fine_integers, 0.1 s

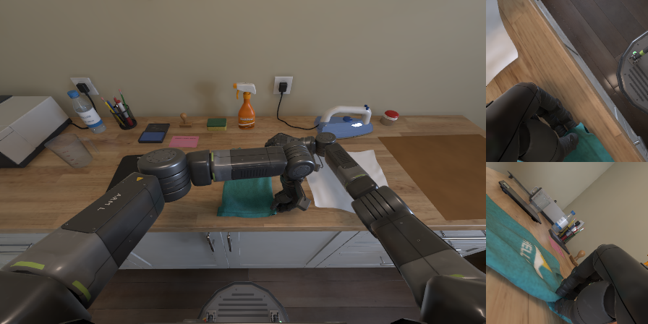R 607 -107 936, 26 57 -78, 6 80 60, 0, tips 14 37 125, 20 52 126, 4 52 127, -12 48 121, -28 50 109. L 360 -106 935, 0 57 -82, -4 82 57, 0, tips 16 -41 123, 21 -57 125, 4 -56 125, -13 -52 121, -27 -54 109. Base. Head 0 48. Camera 72 -2 1480, 67 0 -74, 0 -100 0
60669,-10692,93612,2081,27577,9124,0,1404,3694,12509,1965,5173,12588,353,5178,12660,-1233,4786,12147,-2789,4996,10932,36032,-10632,93527,-524,29815,9427,13,1610,-4130,12265,2077,-5725,12512,369,-5561,12479,-1283,-5193,12139,-2736,-5418,10943,0,0,0,-14,8355

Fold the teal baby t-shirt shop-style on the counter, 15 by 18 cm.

60672,-10686,93611,2083,27577,9126,1459,1546,3002,12402,2090,6432,12538,357,6504,12550,-1241,6383,12257,-2850,6719,10976,36036,-10630,93530,-525,29811,9433,1698,1509,-2931,12362,2069,-6484,12507,372,-6530,12479,-1234,-6385,12098,-2844,-6492,10944,2,-7,1,-44,8336
